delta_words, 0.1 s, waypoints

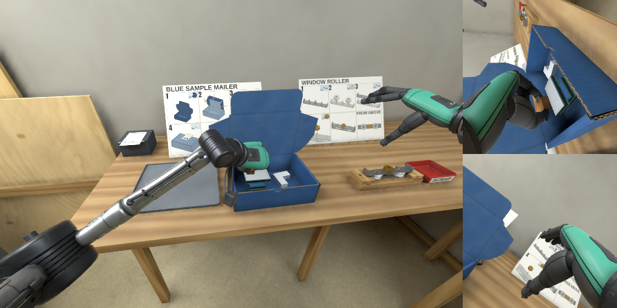R 370 181 433, -26 70 67, -26 -71 65, 96, tips 15 -12 123, 21 106 124, 4 106 125, -13 107 122, -28 104 102. L 56 337 442, -9 74 67, -99 1 -14, 10, tips 15 -29 124, 15 -62 126, 7 -45 63, -10 -43 56, -22 -42 51. Base. Head 5 24. Camera 423, -1 54 84, 100 1 0

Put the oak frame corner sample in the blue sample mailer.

R left 1 near 1 L right 4 down 27 away 2 tipaway 0 close 10t501478493i504523491m500501500r500500500l501501501 B500499500 E499500
